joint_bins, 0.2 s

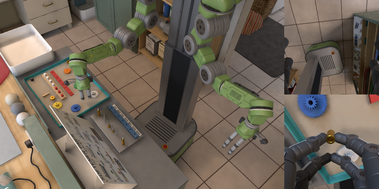R joints 1 -10 72 41 134 128 -106, 523 -203 58, 0 0 -100, -50 -87 0, 8, tips 18 -13 146, 18 11 146, -18 4 146, -18 -7 146. L joints 65 -23 85 52 119 149 -144, 245 555 125, 0 0 -100, 96 -29 0, 126, tips 18 74 147, 18 -74 147, -18 -74 147, -18 74 147. Torso joints 787. Base. Camera 975 592 1135, -48 -42 -77, -68 74 2

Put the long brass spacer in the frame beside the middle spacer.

116 130 144 123 113 150 129 0 128 128 128 128 128 128 128 128 128 128 128 128 128 128 128 128 128 128 128 255 128 128 128 128 128 128 128 128 128 128 128 128 128 128 128 128
